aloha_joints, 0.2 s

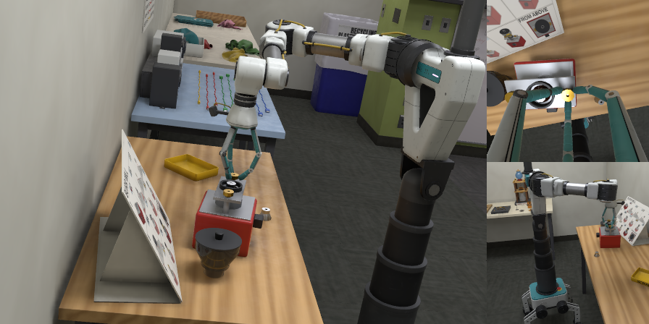R joints 89 44 -99 121 83 -82 -141, 501 -132 172, 0 0 -100, -79 -61 0, 25, tips 0 -19 199, 16 10 199, -16 10 199. Torso joints 404. Base. Camera 923 1397 772, -26 -91 -33, -96 23 14
[1.551, 0.771, -1.725, 2.105, 1.453, -1.436, -2.453, 0.14, 0.000, -0.019, 0.199, 0.016, 0.010, 0.199, -0.016, 0.010, 0.199, 0.404, 0.000, 0.000, 0.000]

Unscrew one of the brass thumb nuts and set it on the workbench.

[1.542, 0.772, -1.699, 2.104, 1.459, -1.456, -2.029, 0.16, 0.000, -0.020, 0.199, 0.018, 0.011, 0.199, -0.017, 0.010, 0.199, 0.404, 0.000, 0.000, 0.000]
